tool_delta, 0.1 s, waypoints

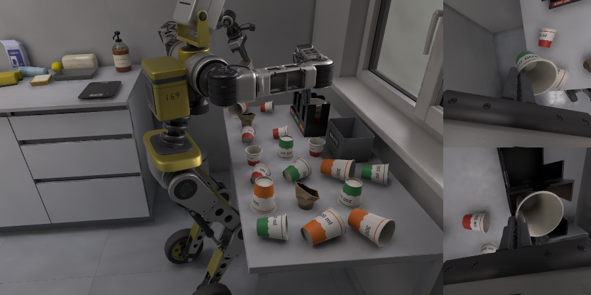R 333 544 1255, 14 99 2, 98 -14 13, 3. L 101 439 1555, 39 91 17, -30 30 -91, 4. Base. Camera 1431, -2 51 86, 100 4 0

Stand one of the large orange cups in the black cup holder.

R500500500500500500510 L500500501500500500496 B501500500
